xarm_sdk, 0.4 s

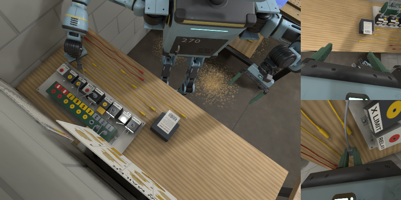R 111 -674 54, -23 -15 -96, 57 -82 -1, 14. L 384 153 331, 42 -42 -81, -72 -70 -1, 110. Base. Camera 725 -305 1140, -33 6 -94, -3 100 7
right.set_servo_cartesian([110.9, -674.2, 54.4, -179.6, 15.8, 34.9])
right.set_gripper_position(108)
left.set_servo_cartesian([384.3, 153.1, 331.0, -179.4, -36.1, -46.1])
left.set_gripper_position(850)
base.move(0.0, 0.0, 0.0)

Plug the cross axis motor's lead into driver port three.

right.set_servo_cartesian([174.7, -654.0, 148.8, -179.5, 0.9, 38.4])
right.set_gripper_position(0)
left.set_servo_cartesian([384.3, 153.4, 330.7, -179.5, -36.1, -46.0])
base.move(0.1, 0.1, 0.0)
